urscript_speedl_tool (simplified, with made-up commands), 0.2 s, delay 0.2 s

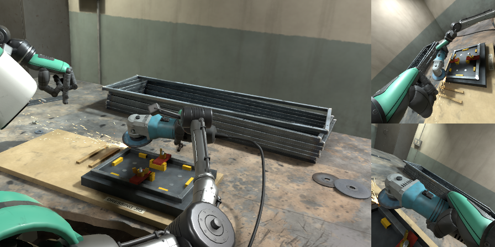R 6 402 947, -17 89 41, 9 -40 91, 18, tips 18 30 121, 20 70 123, 4 58 121, -12 64 120, -27 69 109. L -306 295 912, 23 97 7, -92 24 -31, 0, tips 21 -44 80, 18 -45 124, 6 -44 74, -10 -40 66, -23 -38 60. Base. Camera 500, 2 35 94, 100 -7 0

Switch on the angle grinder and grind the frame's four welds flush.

right: speedl(in_tool([0.000, 0.000, 0.000, 0.00, 0.00, 0.00]), a=5)
right: rq_move(245)
right: set_thumb([0.000, 0.000, 0.000])
right: set_index([0.000, 0.000, 0.000])
right: set_middle([0.000, 0.000, 0.000])
right: set_ring([0.000, 0.000, 0.000])
right: set_little([0.000, 0.000, 0.000])
left: speedl(in_tool([0.000, 0.000, 0.000, 0.00, 0.00, 0.00]), a=5)
left: rq_move(255)
left: set_thumb([0.000, 0.000, 0.000])
left: set_index([0.000, 0.000, 0.000])
left: set_middle([0.000, 0.000, 0.000])
left: set_ring([0.000, 0.000, 0.000])
left: set_little([0.000, 0.000, 0.000])
set_base([0.000, 0.000, 0.00])
